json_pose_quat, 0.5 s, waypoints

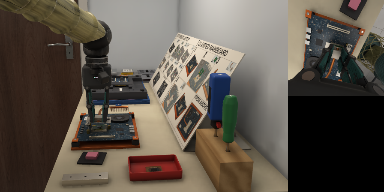R 546 119 72, -1 0 -100, -95 -31 1, 23. Base. Camera 874 -703 365, -22 94 -26, 97 23 0
{"arm": {"position": [0.546, 0.119, 0.072], "rotation": [0.001, 0.810, -0.586, -0.003], "gripper": 0.023}, "base": [0.000, 0.000, 0.000]}

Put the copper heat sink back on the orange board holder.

{"arm": {"position": [0.547, 0.119, 0.058], "rotation": [0.000, 0.810, -0.586, -0.003], "gripper": 0.000}}
